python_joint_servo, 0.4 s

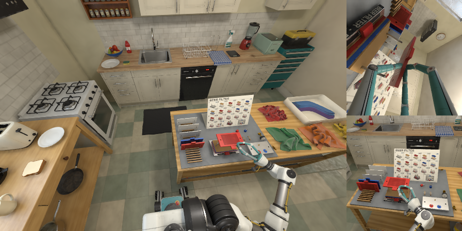R joints 147 137 -118 95 145 -78 -75, 386 -535 173, 74 67 9, -6 -6 100, 3, tips 0 -12 198, 3 5 197, -4 5 197. Torso joints 334. Base. Camera 89 -21 992, 60 -6 -79, -11 -99 -1
arm.servo_j([2.568, 2.392, -2.060, 1.665, 2.537, -1.369, -1.314])
arm.gripper.move(0.003)
arm.move_thumb(0.000, -0.012, 0.198)
arm.move_index(0.003, 0.005, 0.197)
arm.move_middle(-0.004, 0.005, 0.197)
torso.move(0.334)
base.move(0.000, 0.000, 0.000)

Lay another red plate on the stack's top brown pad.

arm.servo_j([2.577, 2.383, -2.101, 1.633, 2.511, -1.390, -1.347])
arm.gripper.move(0.050)
arm.move_thumb(0.000, 0.024, 0.182)
arm.move_index(-0.031, -0.018, 0.174)
arm.move_middle(0.030, -0.018, 0.175)
